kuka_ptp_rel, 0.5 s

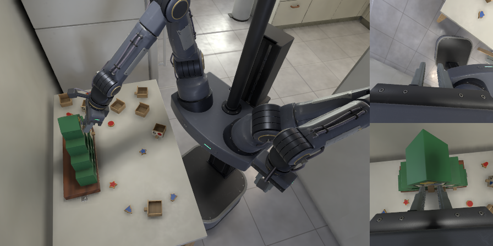R joints -45 33 -53 110 -17 20 39, 520 -256 241, 45 -21 -87, -44 -90 0, 25. L joints -46 -31 -42 129 -41 81 18, 236 323 294, 0 0 -100, 0 -100 0, 25. Torso joints 586. Base. Camera 661 361 1012, -45 -41 -80, -73 68 7

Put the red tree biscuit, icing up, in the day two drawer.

R: PTP_REL {A1 -2.14, A2 -0.54, A3 -1.39, A4 1.35, A5 -0.42, A6 0.00, A7 0.85}
